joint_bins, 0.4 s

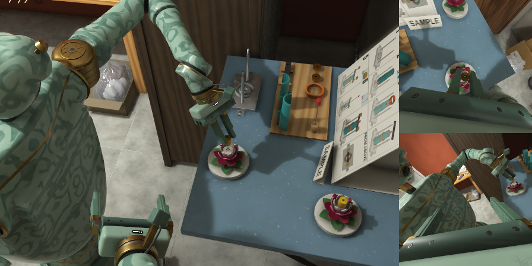R joints 62 25 -20 112 -90 115 -45, 344 -78 1223, -48 82 -31, 85 35 -40, 110. L joints 90 83 -94 134 -129 58 10, 434 280 978, 49 -31 -82, -53 -85 0, 20. Torso joints 322. Camera 629 -407 1946, -22 56 -80, 96 29 -7

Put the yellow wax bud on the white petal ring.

128 128 128 128 128 128 128 255 117 126 123 124 116 115 137 0 128
